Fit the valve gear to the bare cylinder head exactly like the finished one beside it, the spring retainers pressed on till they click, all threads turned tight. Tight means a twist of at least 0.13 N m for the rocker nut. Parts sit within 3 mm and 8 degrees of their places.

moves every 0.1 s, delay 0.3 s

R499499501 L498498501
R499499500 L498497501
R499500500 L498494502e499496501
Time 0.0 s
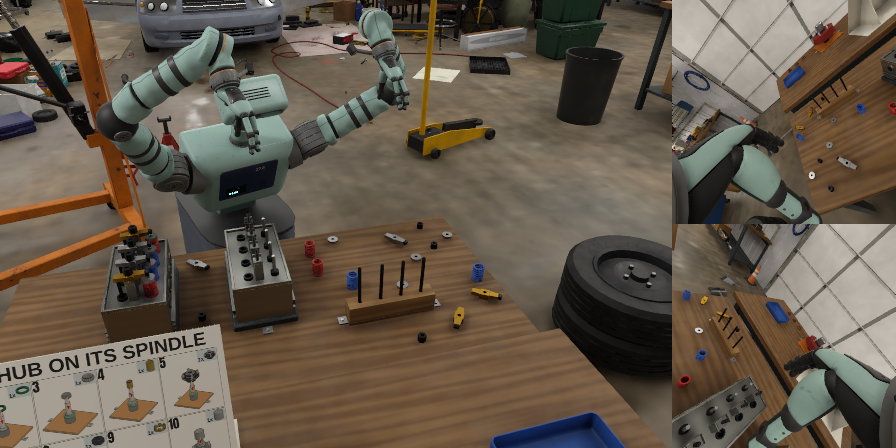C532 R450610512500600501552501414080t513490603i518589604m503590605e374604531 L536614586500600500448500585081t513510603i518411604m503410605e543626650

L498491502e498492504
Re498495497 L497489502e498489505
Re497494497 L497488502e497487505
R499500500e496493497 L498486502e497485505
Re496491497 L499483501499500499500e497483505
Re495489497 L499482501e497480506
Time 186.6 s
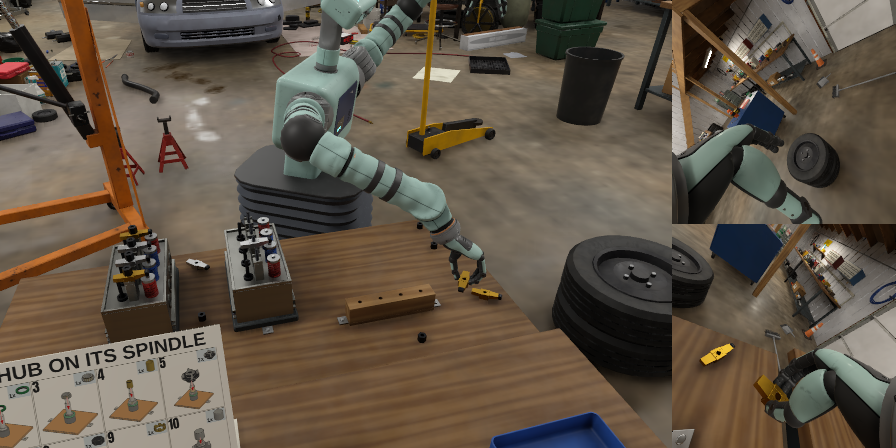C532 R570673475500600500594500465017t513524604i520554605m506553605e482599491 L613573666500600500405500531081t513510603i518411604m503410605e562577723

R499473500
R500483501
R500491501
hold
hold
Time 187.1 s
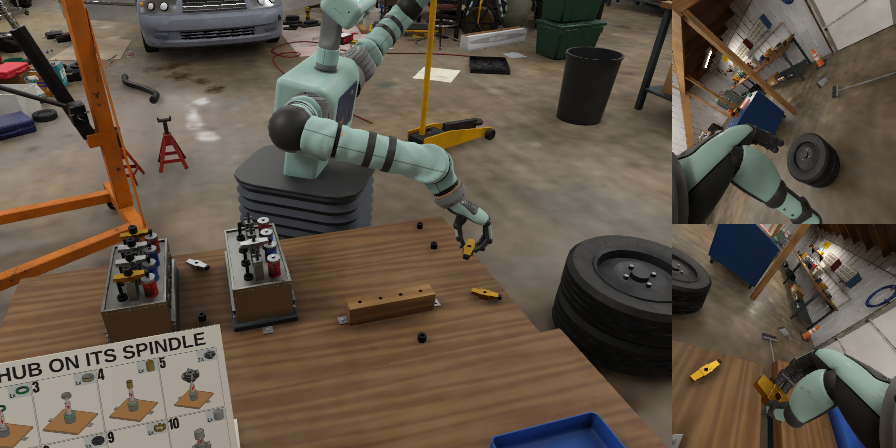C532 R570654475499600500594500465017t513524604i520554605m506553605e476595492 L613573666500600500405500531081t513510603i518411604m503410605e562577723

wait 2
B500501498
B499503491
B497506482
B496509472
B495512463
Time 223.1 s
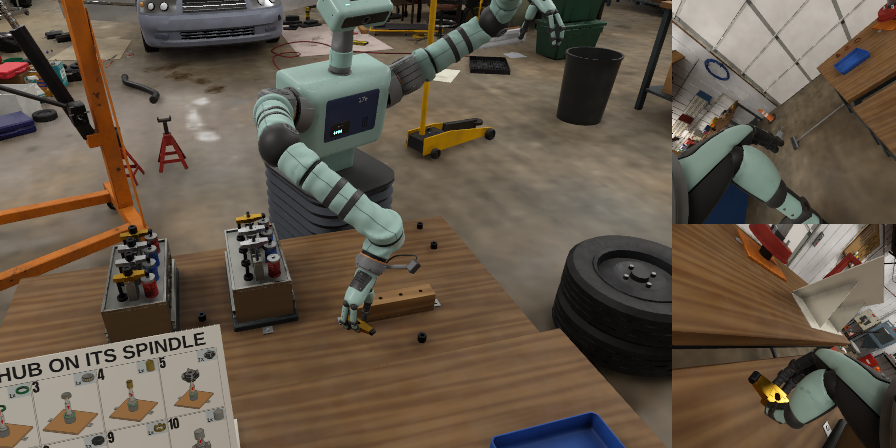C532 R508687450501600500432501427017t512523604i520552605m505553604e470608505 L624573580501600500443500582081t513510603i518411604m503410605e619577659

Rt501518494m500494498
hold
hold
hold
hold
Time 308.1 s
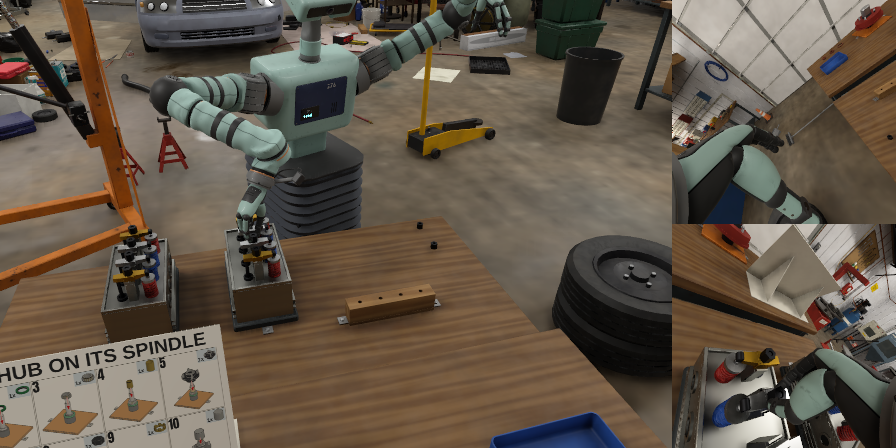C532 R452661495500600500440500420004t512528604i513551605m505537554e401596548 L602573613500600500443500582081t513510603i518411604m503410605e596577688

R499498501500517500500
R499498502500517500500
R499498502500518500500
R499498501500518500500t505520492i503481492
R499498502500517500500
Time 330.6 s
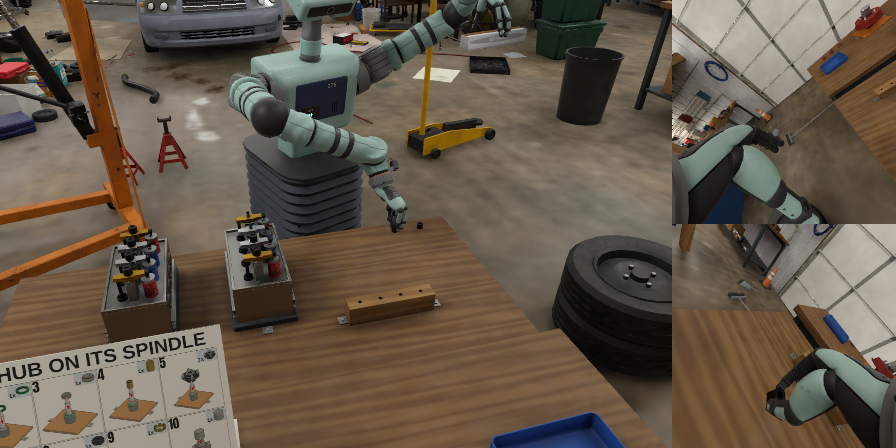C532 R536682538501600500552500415005t513526604i513551605m506537553e457606541 L603574613500600500443500582081t513510603i518411604m503410605e596577689

R451482484
R451482484
R452482484
R453481484500501501500
R453481484
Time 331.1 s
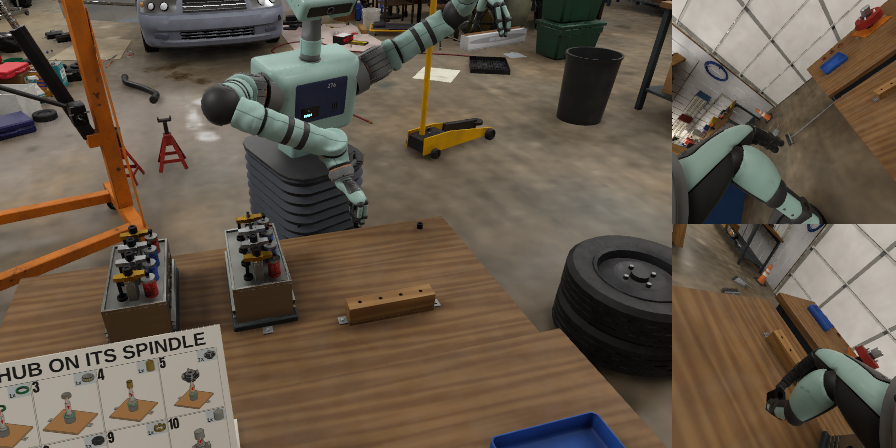C532 R510673529501600500551500414005t513526604i513551605m506537553e429598539 L602574613500600500443500582081t513510603i518411604m503410605e596577689

R452482484
R452482484
R453481484
R453482485
R454483485499501501500
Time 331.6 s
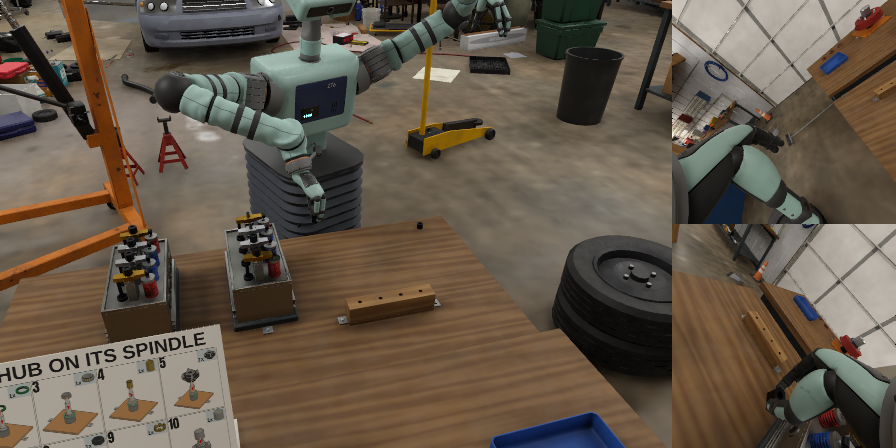C532 R484664520501600500550500414005t513526604i513551605m506537553e401594549 L602574613500600500443500582081t513510603i518411604m503410605e596577689

R456485485
R462490488500501500500
R469496490
R479501493
R489503497
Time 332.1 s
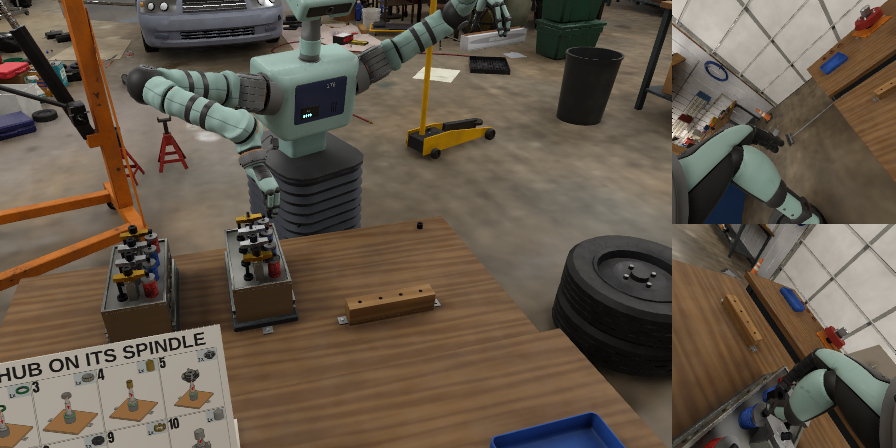C532 R458655511500600500550500413005t513526604i513551605m506537553e381594564 L602573613500600500443500582081t513510603i518411604m503410605e596577688

R495502500
hold
hold
hold
hold
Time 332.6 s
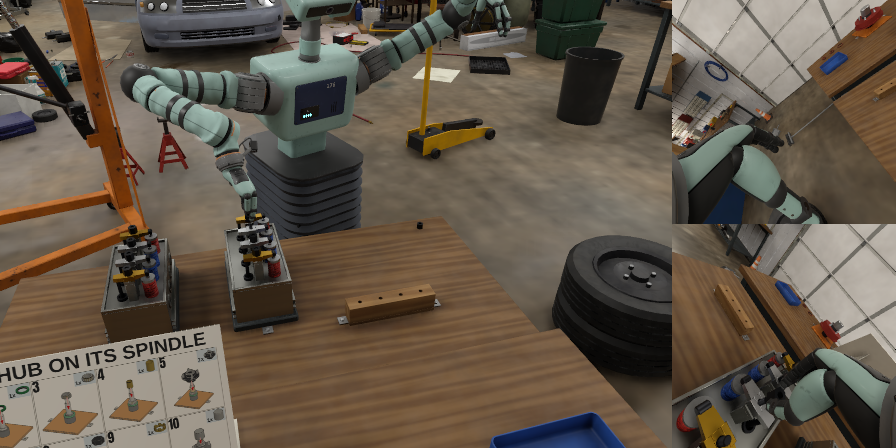C532 R448655508500600500549500413005t513526604i513551605m506537553e377595570 L602573612500600500443500582081t513510603i518411604m503410605e596577688

hold
R501499502
hold
hold
R500498501
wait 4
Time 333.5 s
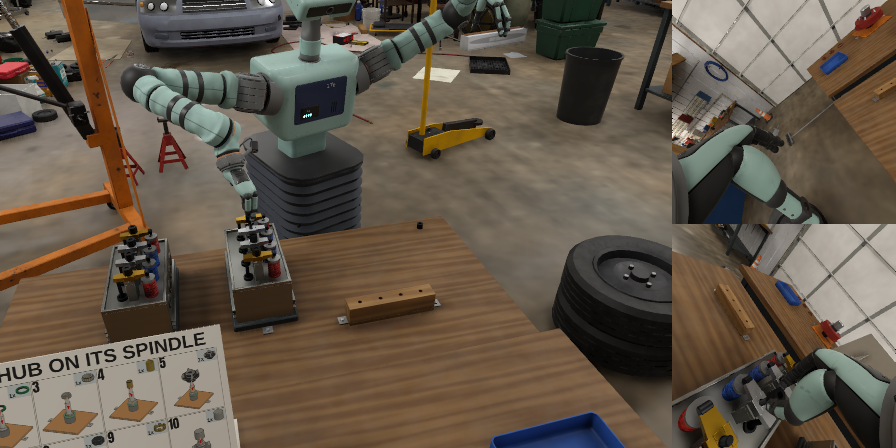C532 R448655508500600500549500413005t513526604i513551605m506537553e377595570 L602573613500600500443500582081t513510603i518411604m503410605e596577688

hold
R500500501
R500502501
R500504501
R500506502
R500506502
R499505501500501500500
R499502500500507500500
R499500501500513500500
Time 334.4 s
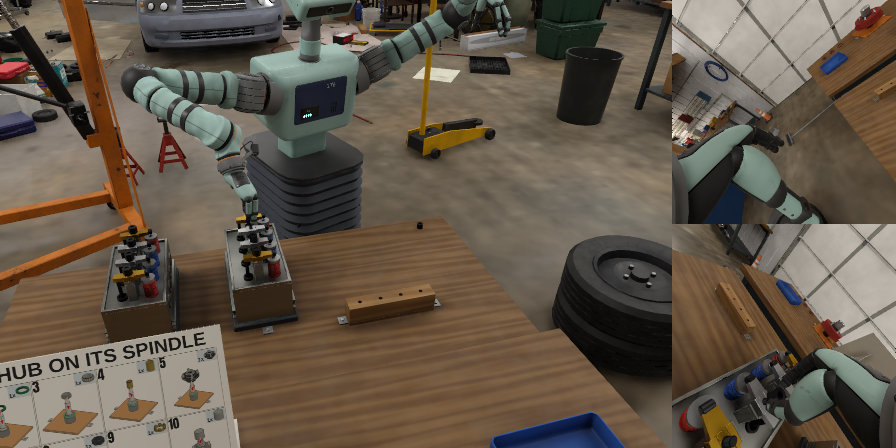C532 R449658508500600500549500413005t513526604i513551605m506537553e377595569 L602573613500600500443500582081t513510603i518411604m503410605e596577688

R500499501500516500500t500510497
R500499501500516500500
R500499501500515500500
R499499501500514500500
R499499501500513500500
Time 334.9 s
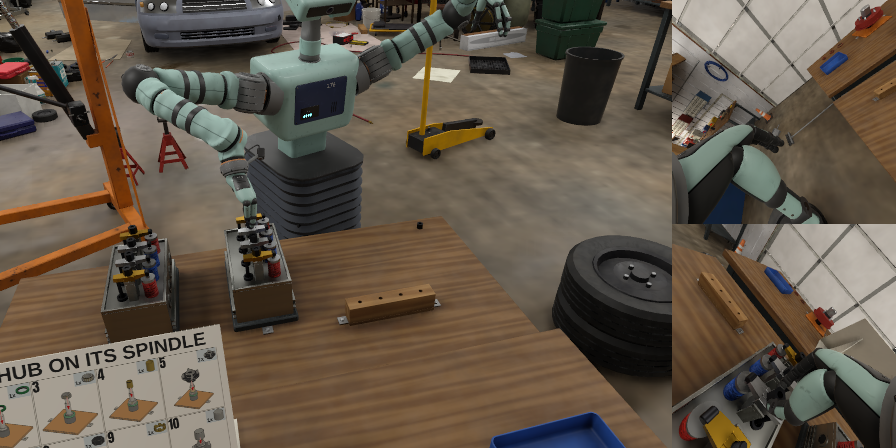C532 R448660508500600500534500406005t513526604i513551605m506537553e378595567 L602573613500600500443500582081t513510603i518411604m503410605e596577688

R499499501500513500500
R499499501500513501500
R499499501500514501500
R499499501500516500500
R499499501500516500500
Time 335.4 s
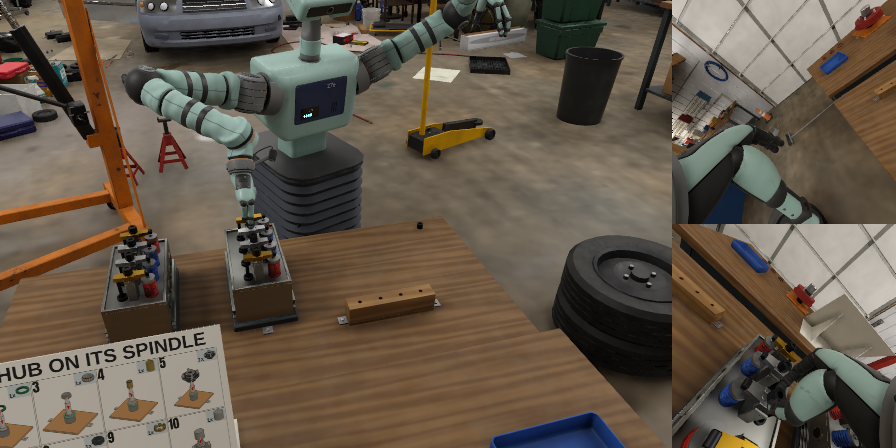C532 R448660508501600500508500400005t512527604i513551605m506537553e381595564 L602574613500600500443500582081t513510603i518411604m503410605e596577688

R499499501500510500500
hold
hold
Rt501507498i501493498
Rt500502499i500498499
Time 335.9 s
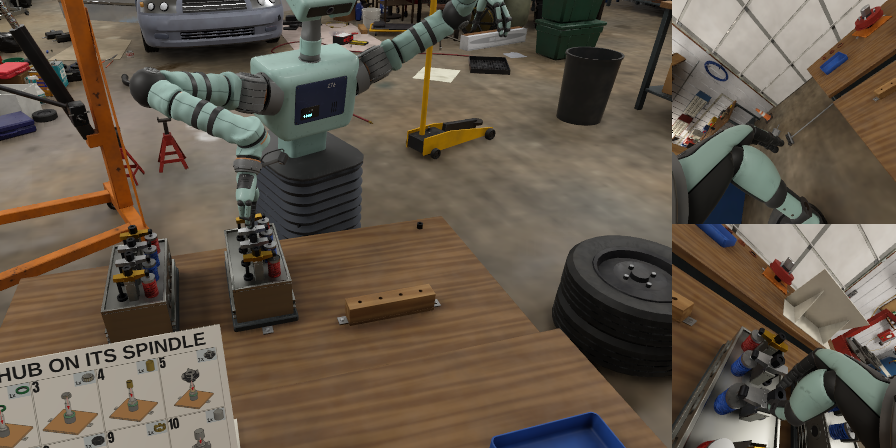C532 R448660508500600500482500402005t512527604i513551605m506537553e386595560 L602574613500600500443500582081t513510603i518411604m503410605e596577688

Rt500499500i500501500
Rt500499500i500501500
Rt500498500i500502500
Ri500501500
R500499502
R501498506
R500498510m500500502
R494498510i500499500
R488499506i500495499
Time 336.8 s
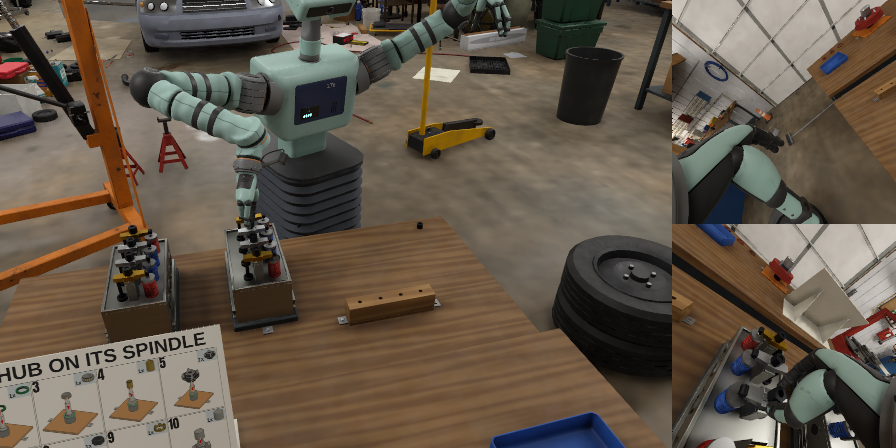C532 R448660509500600500482500402009t512524604i513555605m506537553e386595560 L602573612500600500443500582081t513510603i518411604m503410605e596577688

R488499494
R495498484i501493498
R511498485t501499501i501499500m500500502e517496486
R523499493i500502501m499501503
R520498507
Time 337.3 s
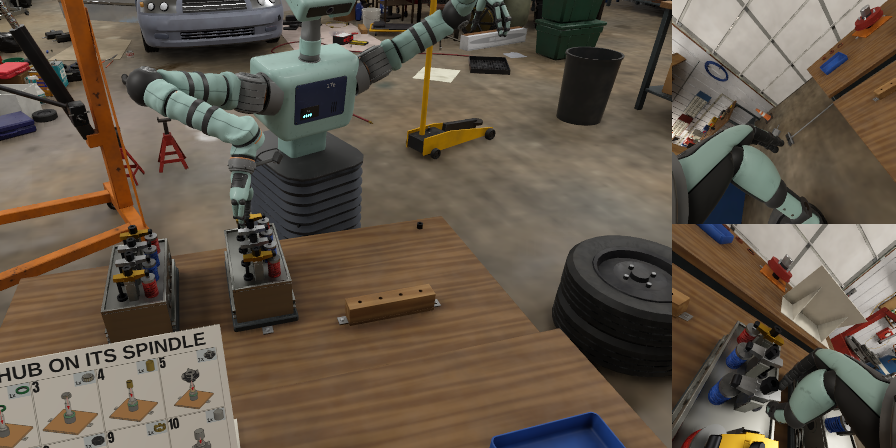C532 R444660509500600500482500402009t512524604i513555605m506537555e383595562 L602573613500600500443500582081t513510603i518411604m503410605e596577689

R509498517t507506499m500500502
R490498517t503503500m500500502
R476498509t501500500
R478499496t499499500m500500502
R490499485i500494499
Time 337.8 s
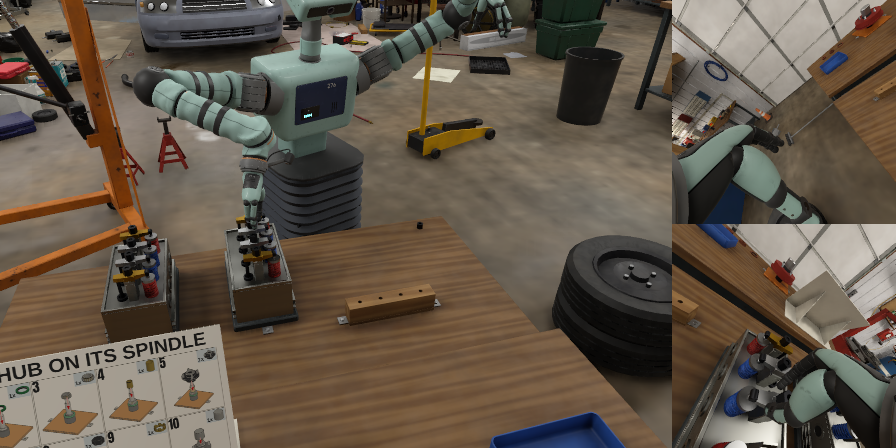C532 R451660510500600500482500402011t513523604i513556606m505538558e388593558 L603574612500600500443500582081t513510603i518411604m503410605e596577688

R509499485i500498499m500500502
R524499493
R521499507
R509499517t506505500m500500501
R490498517t503503500
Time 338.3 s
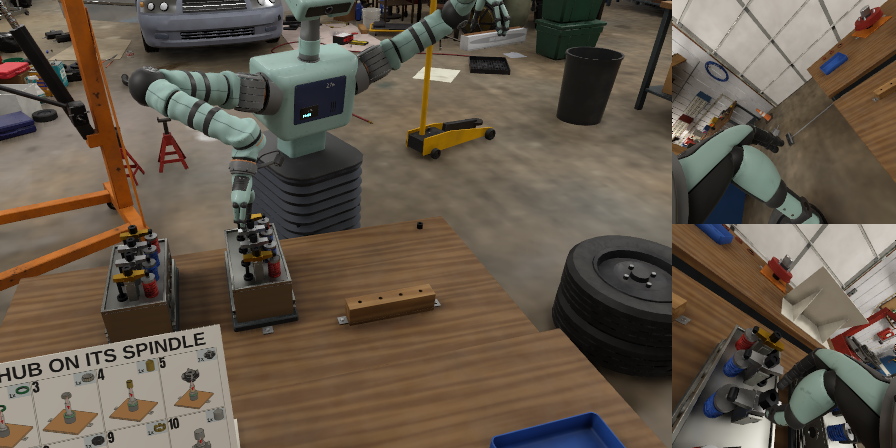C532 R447660506500600501482501402015t508519604i513556605m505537560e385594560 L602573613500600500443501582081t513510603i518411604m503410605e596577688

R476498509t501501500
R477499496m500499501
R489498485t499500500
R510498485i500498500
R524499493
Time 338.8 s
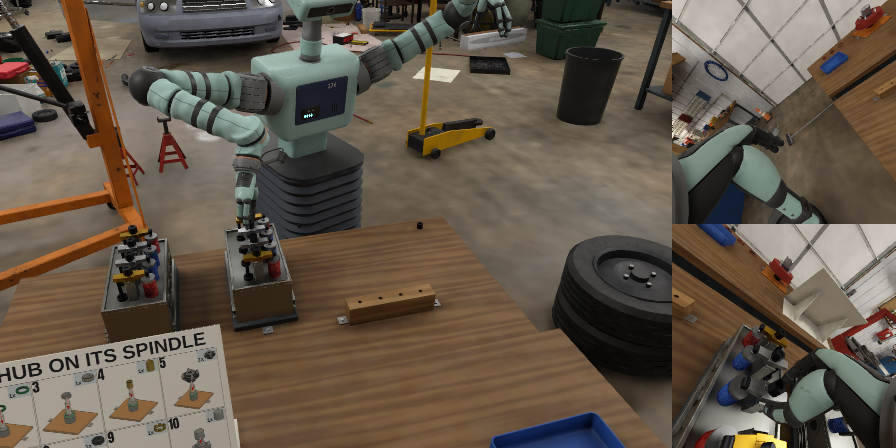C532 R446660510500600500482500402013t513522605i513559606m505537561e384594561 L603574612500600500443500582081t513510603i518411604m503410605e596577689

R521499507
R509499517t506505499
R490499517t503503500
R476498509t501501500
R478499496
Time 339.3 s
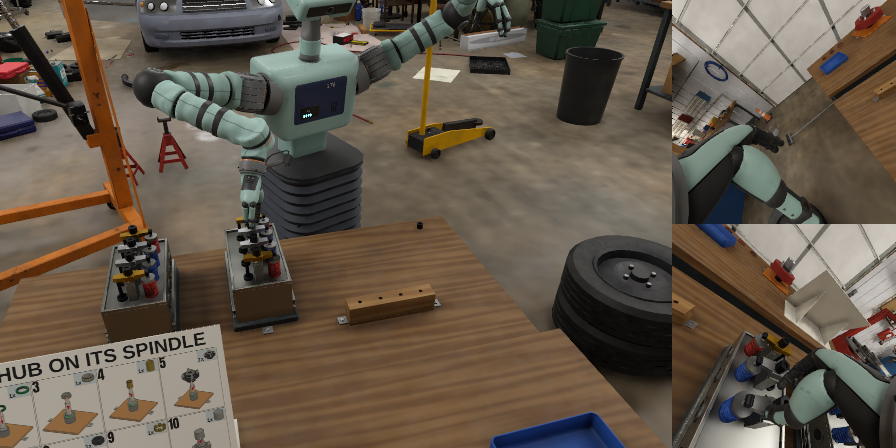C532 R452660508500600501482501402013t512521605i513556605m505537562e388594557 L603574612500600500443500582081t513510603i518411604m503410605e596577688

R490499485
R509499485
R523499493t499500500
R521498507
R510498517t505505500
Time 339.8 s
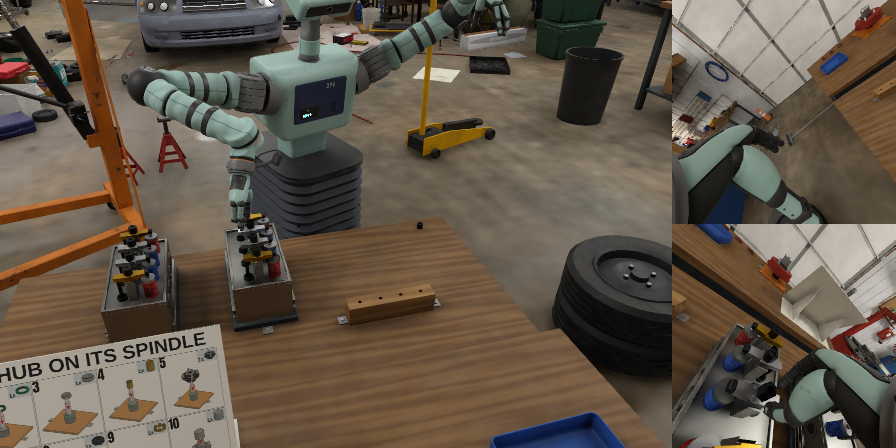C532 R445660507500600500482500402011t513522605i513556605m505537562e384594562 L602573613500600499443501582081t513510603i518411604m503410605e596577689

R490498517
R475498509t501501500
R478499495
R490499485
R509499485
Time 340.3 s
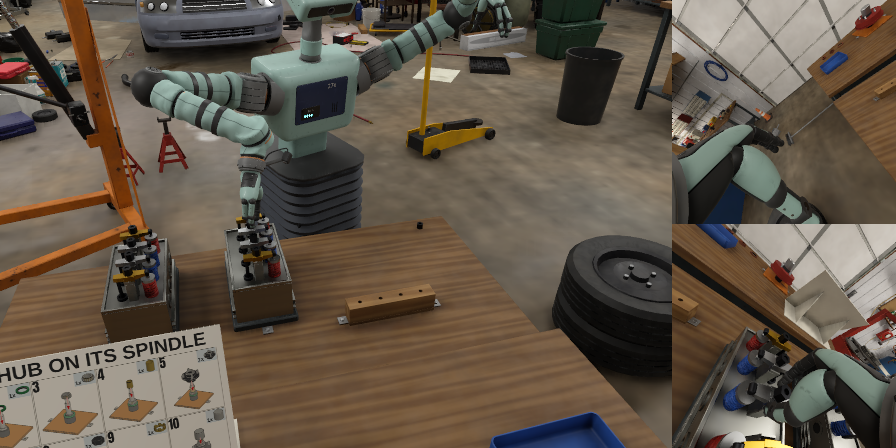C532 R449660511500600500483500402013t513522605i513561606m505537562e386594559 L603574612500600500443500582081t513510603i518411604m503410605e596577688

R524499493e522495482
R521499507
R509498517
R490498517
R476498509
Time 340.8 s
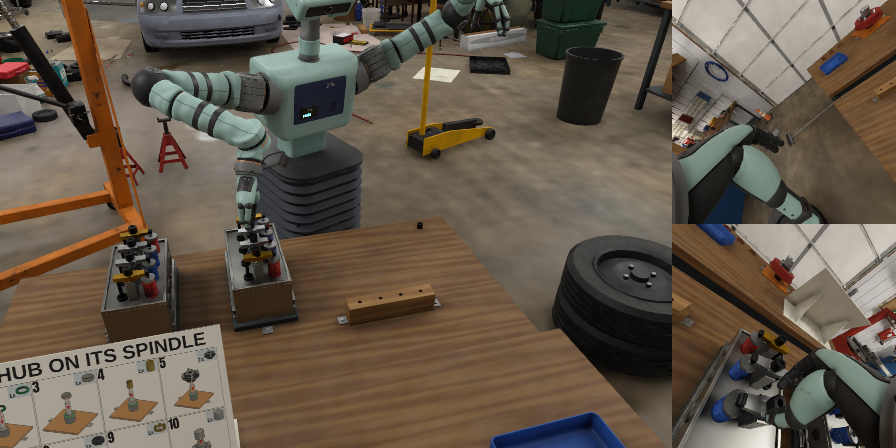C532 R450660506500600501482501402015t510519605i513556605m505537562e388594558 L602573613500600500443500582081t513510603i518411604m503410605e596577688

R478499496
R490498485
R509499485
R524500493
R521499507
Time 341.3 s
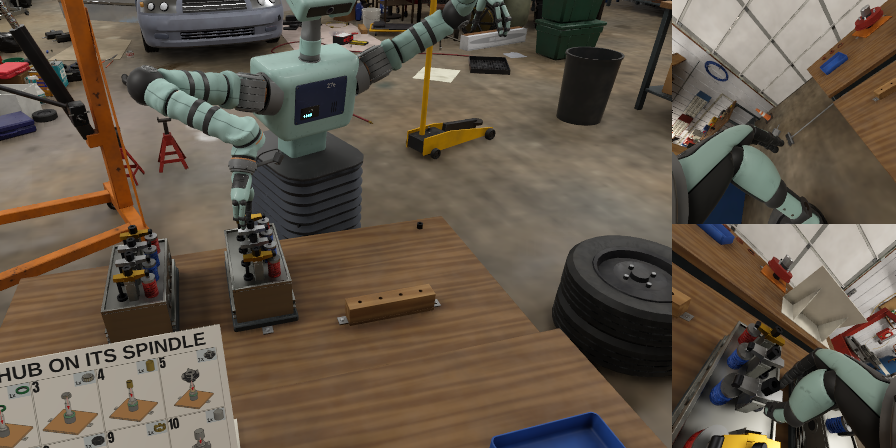C532 R445660509500600500482500402012t513522605i513557605m505537562e383594562 L602573613500600500443501582081t513510603i518411604m503410605e596577689

R509498517
R490498517
R476498509
R477499496
R489499485
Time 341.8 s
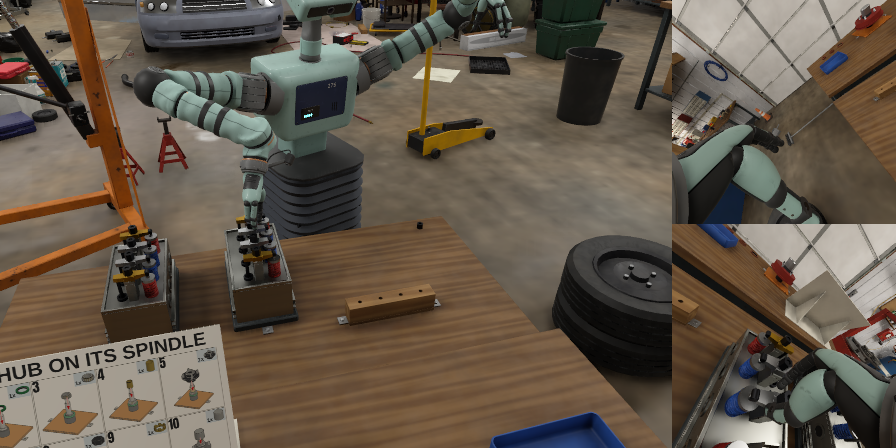C532 R451661510500600500482500402012t513522605i513556605m505537562e388594558 L603574612500600500443500582081t513510603i518411604m503410605e596577688

R510499485
R524499493
R521498506
R509498517t505505499
R490499517
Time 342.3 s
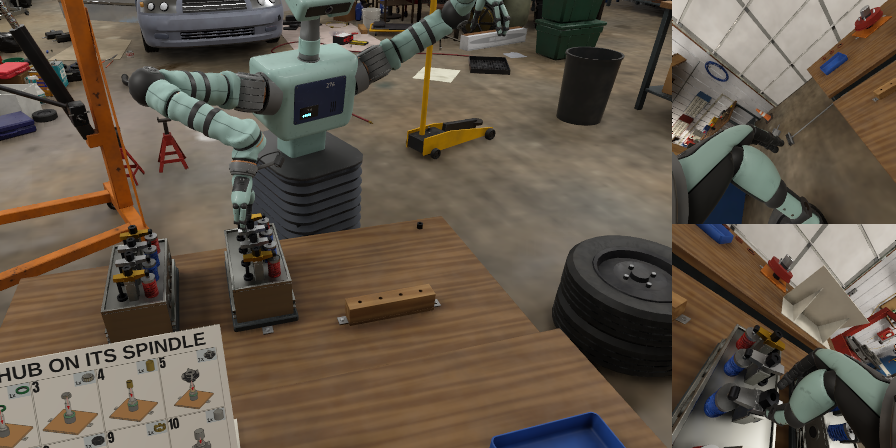C532 R447661506500600501482501402015t508519605i513556605m505537562e386594560 L602573613500600500443501582081t513510603i518411604m503410605e596577689

R476498509t500501500
R478499496
R490499485
R509499485
R523499493
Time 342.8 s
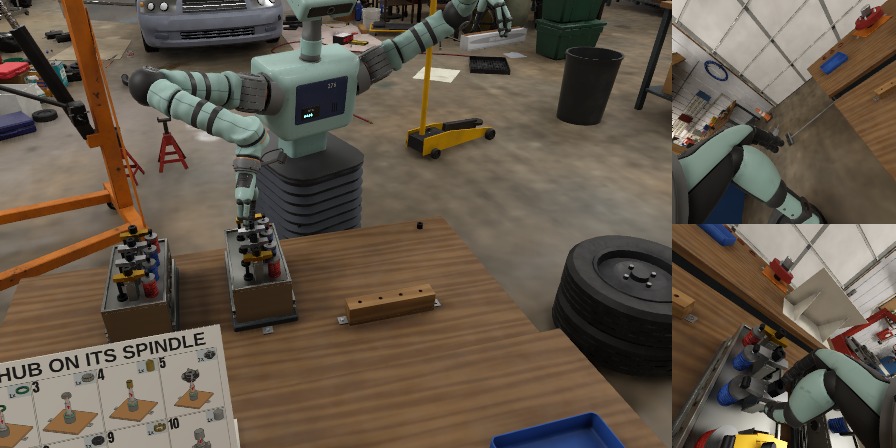C532 R446661510500600500482500402012t513523604i513559606m505537562e384594561 L603574613500600500443500582081t513510603i518411604m503410605e596577689

R521498507t503501500
R510498517t506505499
R490498517
R476498509t501501500
R478499495
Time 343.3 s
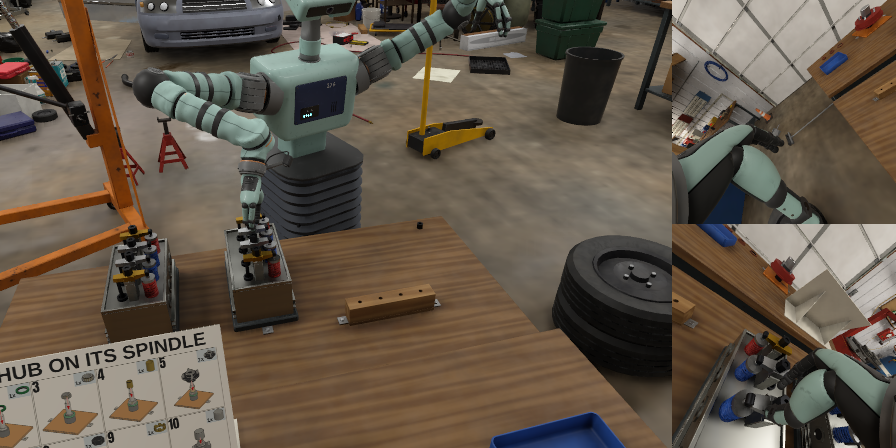C532 R452661508500600501482501402012t512521605i513556605m505537562e388594557 L603574612500600500443500582081t513510603i518411604m503410605e596577688

R488499486
R496499488
R500499495
hold
hold
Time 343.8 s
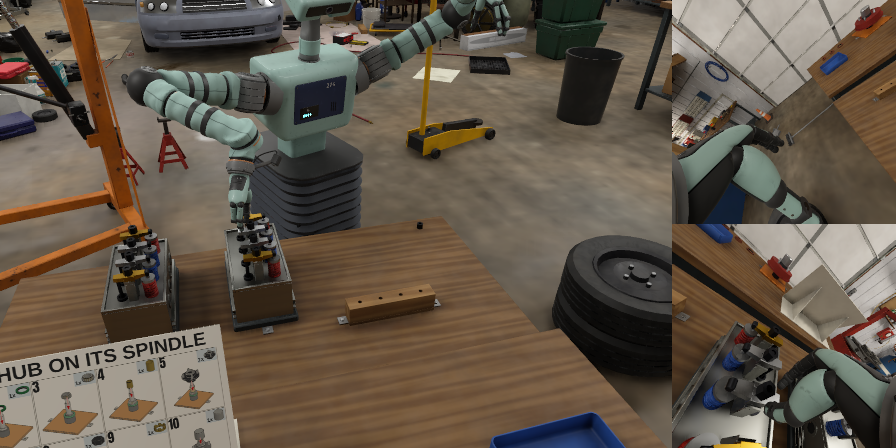C532 R444661507500600500482500402011t513523605i513556605m505537562e383595562 L602573613500600500443501582081t513510603i518411604m503410605e596577689

hold
hold
R513499498
R525499498e522495482
R522498508
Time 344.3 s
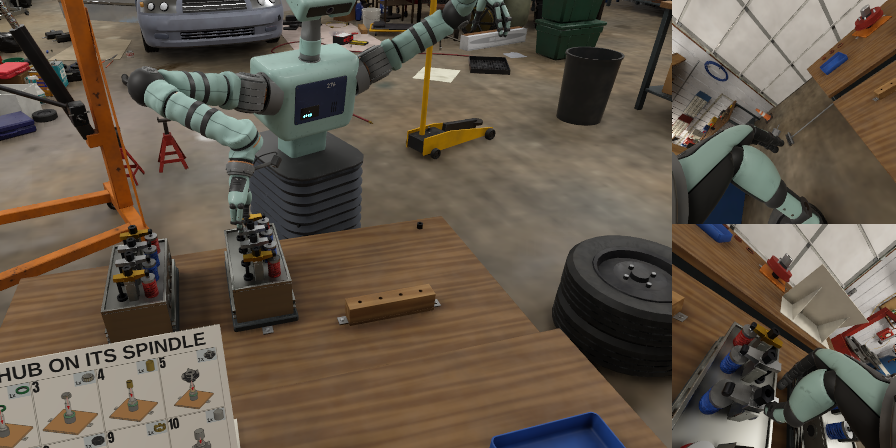C532 R444661506500600500482500402011t513523605i513556605m505537562e384595562 L602573613500600500443500582081t513510603i518411604m503410605e596577689

R509498517t506505499
R490499516
R476498509t500501500
R478499496
R490499485
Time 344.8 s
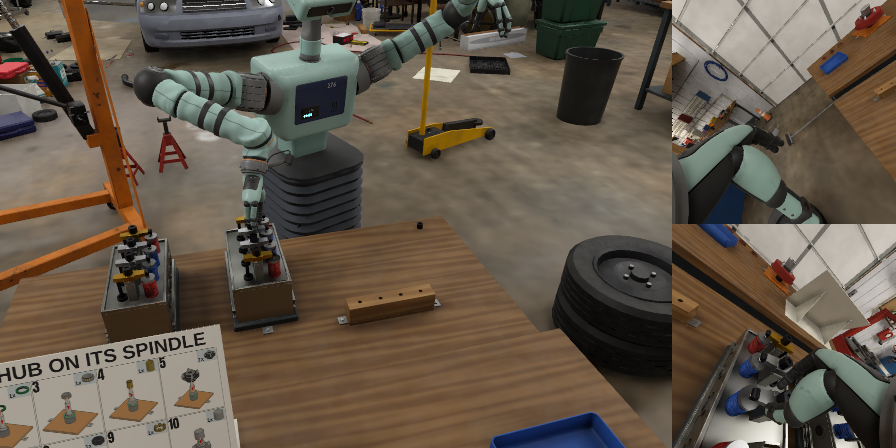C532 R451661510500600500482500402011t513522604i513556605m505537562e388593558 L603574612500600500443500582081t513510603i518411604m503410605e596577688

R509499485
R524499493
R521498507t503501500
R509498517t506505499
R490498517
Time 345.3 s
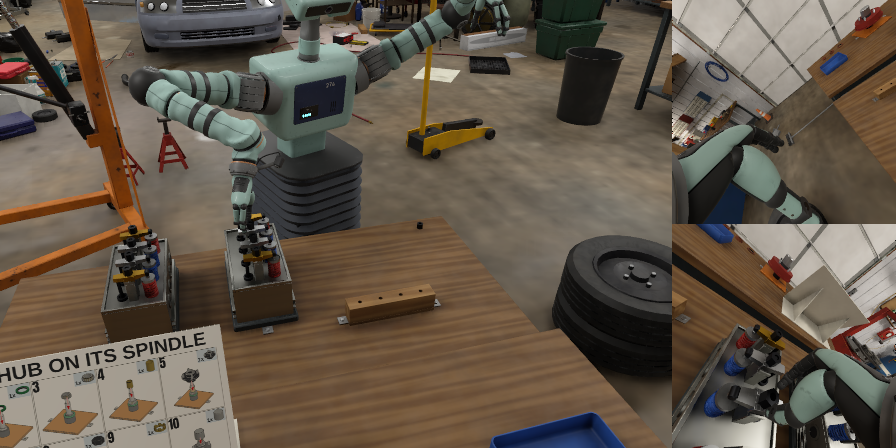C532 R447661506500600501482501402014t508519605i513556605m505537562e386594560 L602573613500600500443501582081t513510603i518411604m503410605e596577689

R476498509t501501500
R478499496
R490499485t499499500
R509499485
R523499493
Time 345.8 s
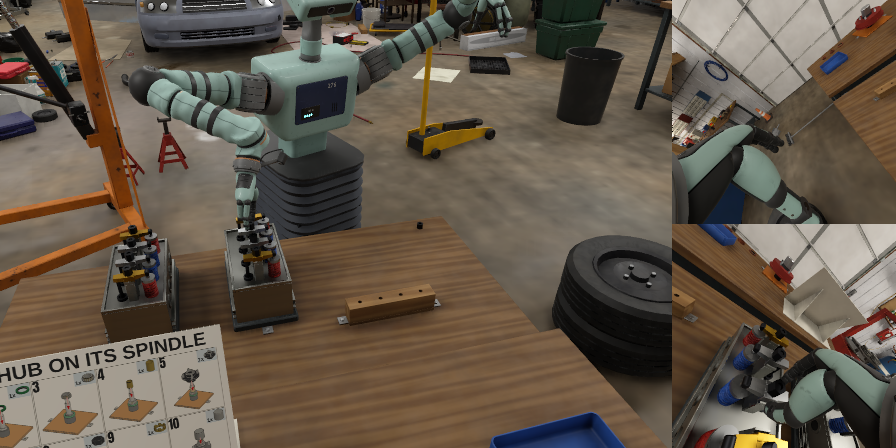C532 R446661510500600500482500402012t513523604i513559606m505537562e384594561 L603574612500600500443500582081t513510603i518411604m503410605e596577689

R521498507
R509498517t506505500
R490499517t503503500
R476498509t501501500
R478499496
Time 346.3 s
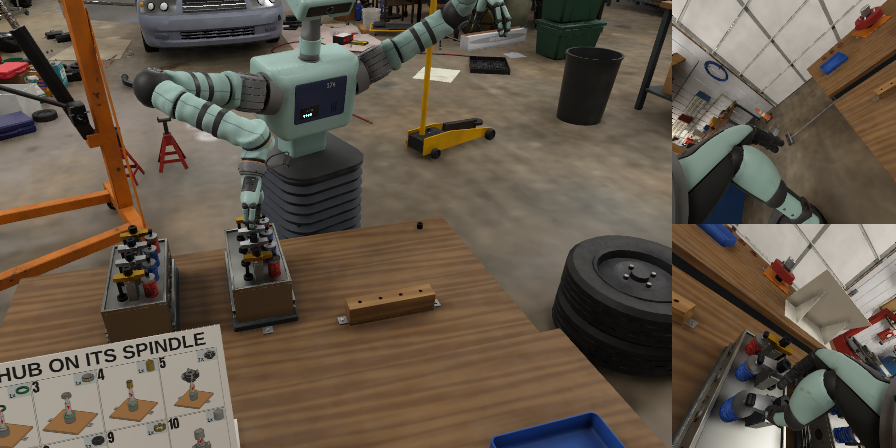C532 R452661508500600501482501402013t511520604i513556605m505537562e389594557 L603574612500600500443500582081t513510603i518411604m503410605e596577688

R490499485
R509499485
R523499493e523496482
R521498507
R509498517t505505500
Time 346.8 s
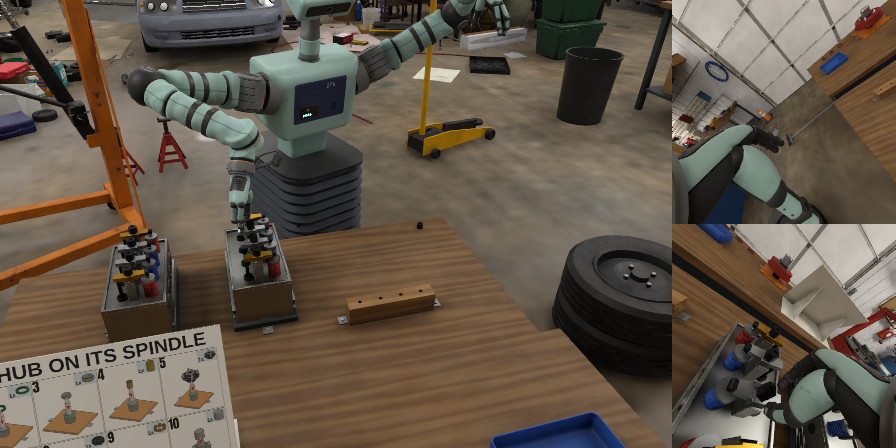C532 R445661507500600500482500402012t513522604i513556605m505537562e384594561 L602573613500600499443501582081t513510603i518411604m503410605e596577689

R490498517t502503500
R476498510t500501500
R481499500
R492499494
R500499494
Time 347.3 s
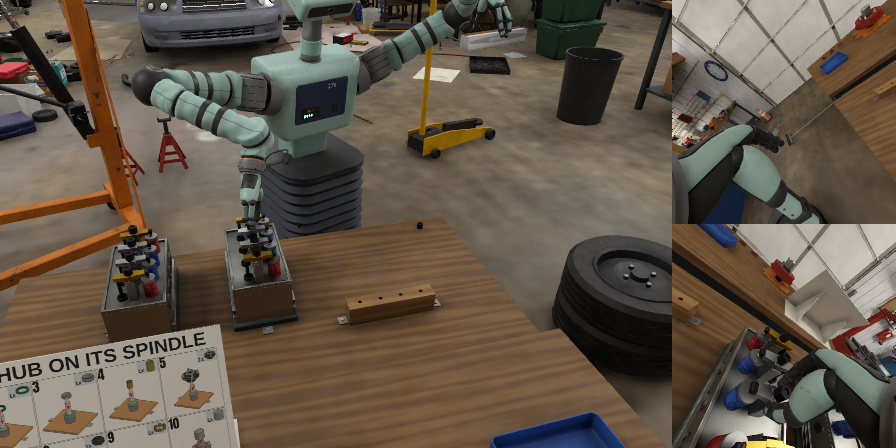C532 R449661511500600500482500402014t513522605i513561606m505537562e387593559 L603574612500600500443500582081t513510603i518411604m503410605e596577688

hold
hold
hold
hold
hold
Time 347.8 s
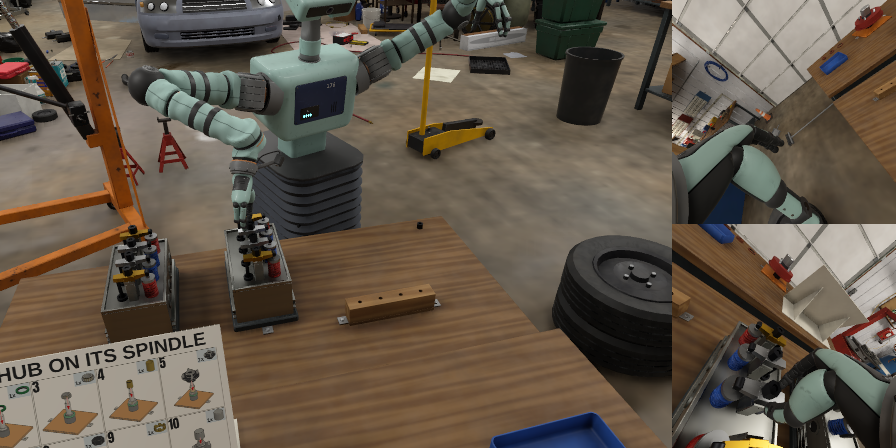C532 R446661509500600500482501402011t513522604i513556605m505537562e384594561 L602574612500600500443500582081t513510603i518411604m503410605e596577688

R499498501
R499498501
hold
hold
hold
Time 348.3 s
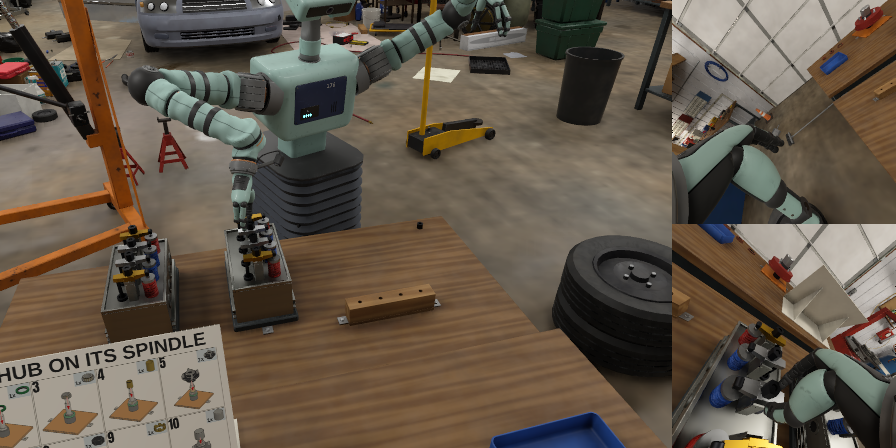C532 R446661509500600500482500402011t513522604i513556605m505537562e384594561 L602573613500600500443500582081t513510603i518411604m503410605e596577688

hold
R499499501
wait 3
R505498500i500501500
R509498499500498500500
R507498499500488500500
R502498500499478500500
